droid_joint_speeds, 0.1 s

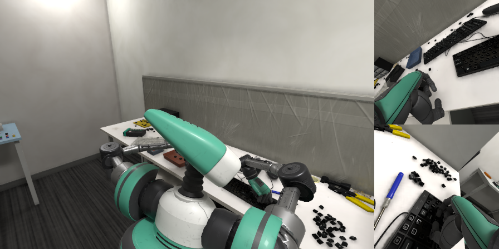R joints 122 9 -118 72 99 -105 162, 580 -103 14, 3 -1 -100, -25 -97 0, 4, tips 18 33 106, 19 59 108, 6 44 64, -10 42 58, -22 41 52. L joints 130 80 -109 121 65 -66 55, 552 307 81, 0 -1 -100, -99 -12 0, 9, tips 18 -30 107, 18 -64 108, 6 -44 74, -10 -40 66, -21 -39 60. Torso joints 107. Base. Camera -270 -272 702, 76 56 -33, 59 -81 -1

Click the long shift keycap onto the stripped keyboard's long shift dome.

[0.02, -0.01, 0.02, -0.01, 0.01, -0.03, 0.00, 1.00, 0.000, 0.000, 0.000, 0.000, 0.000, 0.000, 0.000, 0.000, 0.000, 0.000, 0.000, 0.000, 0.000, 0.000, 0.000, 0.00, 0.00, 0.00, 0.00, 0.00, 0.00, 0.00, 0.90, 0.000, 0.000, 0.000, 0.000, 0.000, 0.000, 0.000, 0.000, 0.000, 0.000, 0.000, 0.000, 0.000, 0.000, 0.000, 0.000, 0.000, 0.000, 0.00]
